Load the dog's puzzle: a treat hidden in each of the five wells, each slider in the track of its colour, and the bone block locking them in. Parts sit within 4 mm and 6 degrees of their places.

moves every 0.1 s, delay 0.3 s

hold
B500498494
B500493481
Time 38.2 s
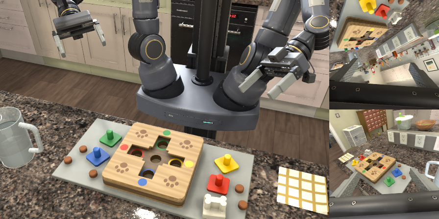C539 R443605444541534416409510460110e483548519 L557611398427544449533457416110e613557500

B500487469
B501486467
B501491478
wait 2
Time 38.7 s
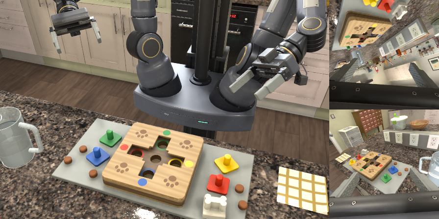C539 R437605451536534413407510465110e482548522 L548611398424544453527457414110e610557497

hold
hold
hold
L500506492498505492460
L501513484495511484460
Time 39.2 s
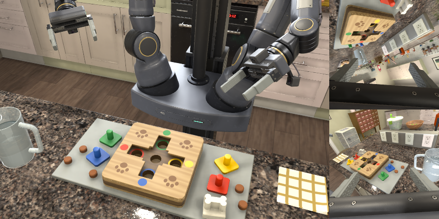C539 R434605454534534412406510468110e480548525 L544611398422544455525457413110e608557495

L502518477493515478460
L502519474492517475460
L502520472491519474460
L503520472491519474460
L504520472491519475500
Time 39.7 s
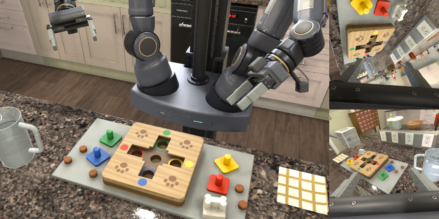C539 R434605454534534412406510468110e480548525 L545617391428560464499447415083e607553484

L504519473491520476500
L504519472491521476500
L504518472491521476500
L504518472491521476500
L505520472490523476500
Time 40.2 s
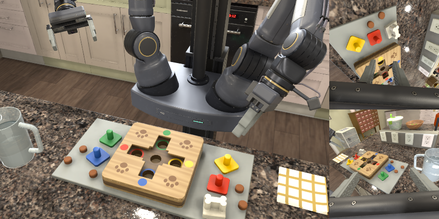C539 R434605454534534412406510468110e480548525 L546628376451583475445448434036e603550461

L505522475491522477500
L504523477491522478500
L504526480491523478500
L504527483491523479500
L503527487493518483500
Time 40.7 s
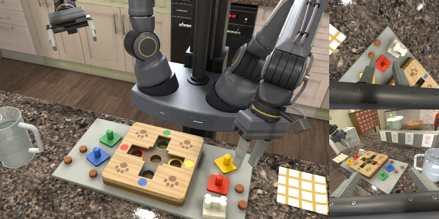C539 R434605454534534412406510468110e480548525 L548639362479595475408472471036e597551441

L502523491496511489500
L502517495498505495500
L501510498
L501505500
L501502501
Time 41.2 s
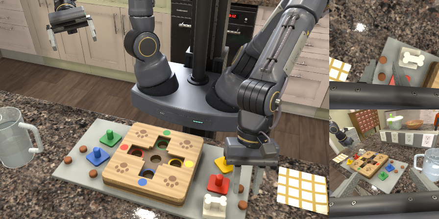C539 R434605454534534412406510468110e480548525 L549652354498595468400500504036e590555428

hold
hold
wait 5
L500505500
L500511499
L500516499
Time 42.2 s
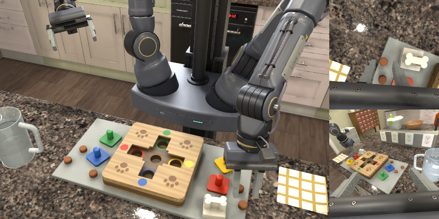C539 R434605454534534412406510468110e480548525 L550655354498594467400499504036e589556426

L501516498
L501514499499500499500
L501509499
L500504500500500500500
hold
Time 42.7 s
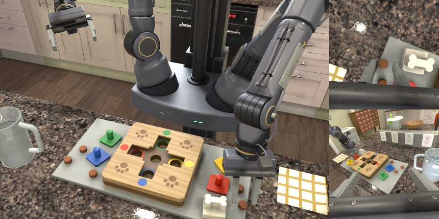C539 R434605454534534412406510468110e480548525 L550660353498594467400499504036e587557423

hold
L500499501500500500464
hold
hold
hold
hold
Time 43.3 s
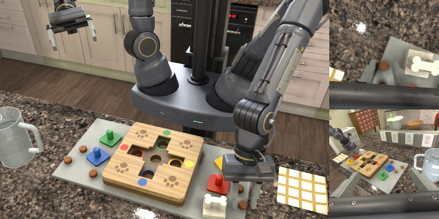C539 R434605454534534412406510468110e480548525 L550663352499594467400500504036e586558421

hold
L500498501
L499489503500501500500
L495479505500502500500
L484473512500504500500
L473474520500506500500
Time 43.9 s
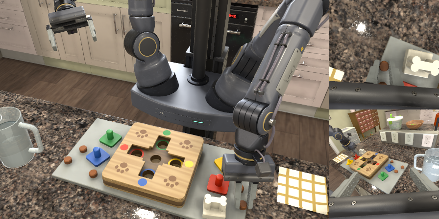C539 R434605454534534412406510468110e480548525 L550663352499594467400500504020e586558421

L462482528500508500500
L456491533500509500500
L454496534500510500500
L455498534500509500500
L459499530500508501500
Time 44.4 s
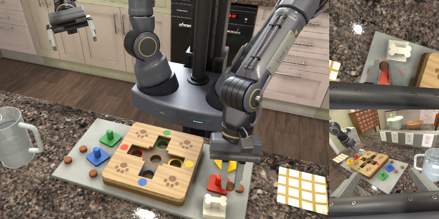C539 R434605454534534412406510468110e480548525 L539652360496594467401500512020e586554428

L464500526500507501500
L471500522500506500500
L477501518500505500500
L485502512
L491503507
